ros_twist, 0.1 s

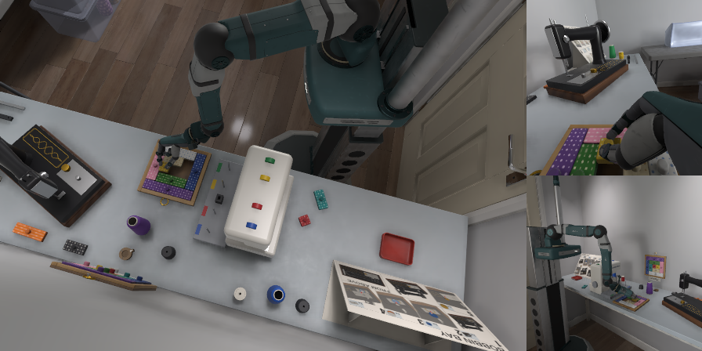R 604 203 50, 34 65 -67, 89 -46 0, 2, tips 15 35 124, 16 59 125, 7 45 63. Base. Camera 305 619 1141, -4 -33 -94, -100 -1 5

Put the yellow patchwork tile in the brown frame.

twist: {linear: {x: 0.005, y: 0.000, z: -0.011}, angular: {x: 0.05, y: 0.03, z: -0.05}}
gripper: {position: 0.000}
thumb: {thumb_x: 0.000, thumb_y: 0.000, thumb_z: 0.000}
index: {index_x: 0.000, index_y: 0.000, index_z: 0.000}
middle: {middle_x: 0.000, middle_y: 0.000, middle_z: 0.000}
cmd_vel: {linear: {x: 0.000, y: 0.000}, angular: {z: 0.00}}
